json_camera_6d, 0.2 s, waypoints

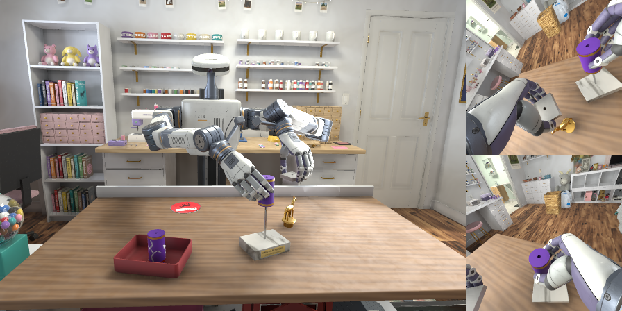R 90 90 798, 69 67 26, 17 20 -96, 37, tips 15 19 124, 22 71 126, 4 71 125, -13 65 122, -28 67 109. L 190 64 923, -2 98 21, -56 -18 81, 51, tips 15 -13 124, 21 -79 125, 4 -79 126, -12 -79 122, -28 -74 109. Base. Camera 439, 2 -98 -21
{"right": {"position": [0.090, 0.090, 0.798], "rotation": [0.700, -0.714, -0.027, 0.169, 0.201, -0.965], "gripper": 0.037, "thumb": [0.015, 0.019, 0.124], "index": [0.022, 0.071, 0.126], "middle": [0.004, 0.071, 0.125], "ring": [-0.013, 0.065, 0.122], "little": [-0.028, 0.067, 0.109]}, "left": {"position": [0.190, 0.064, 0.923], "rotation": [-0.831, 0.104, -0.546, -0.556, -0.185, 0.811], "gripper": 0.051, "thumb": [0.015, -0.013, 0.124], "index": [0.021, -0.079, 0.125], "middle": [0.004, -0.079, 0.126], "ring": [-0.012, -0.079, 0.122], "little": [-0.028, -0.074, 0.109]}, "base": [0.000, 0.000, 0.000]}

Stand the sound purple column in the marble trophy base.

{"right": {"position": [0.091, 0.096, 0.799], "rotation": [0.703, -0.710, -0.026, 0.168, 0.201, -0.965], "gripper": 0.022, "thumb": [0.016, 0.035, 0.121], "index": [0.021, 0.063, 0.124], "middle": [0.005, 0.066, 0.124], "ring": [-0.013, 0.064, 0.121], "little": [-0.028, 0.068, 0.109]}, "left": {"position": [0.191, 0.063, 0.923], "rotation": [-0.831, 0.104, -0.546, -0.556, -0.185, 0.811], "gripper": 0.036, "thumb": [0.016, -0.034, 0.121], "index": [0.022, -0.068, 0.124], "middle": [0.004, -0.072, 0.124], "ring": [-0.012, -0.077, 0.121], "little": [-0.028, -0.075, 0.109]}, "base": [0.000, 0.000, 0.000]}
